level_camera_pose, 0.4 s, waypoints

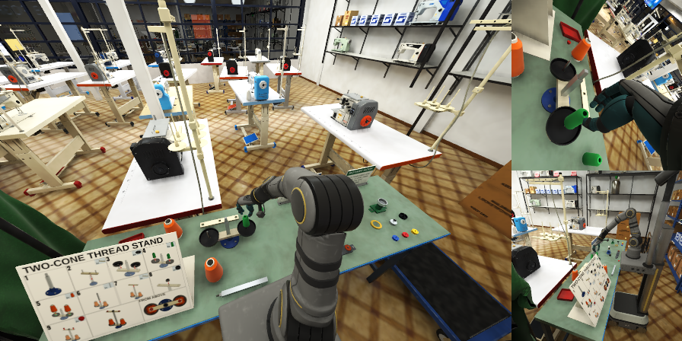R -44 603 438, -1 100 -2, -90 0 43, 22, tips 13 21 105, 17 55 106, 3 57 105. Base. Camera 775, 0 64 77, 100 0 0
R489651359499600498410500543022t500500500i500500500m500500500 B500500500

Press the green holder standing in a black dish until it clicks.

R488651359499600499405500531007t500508500i500492499m500492500
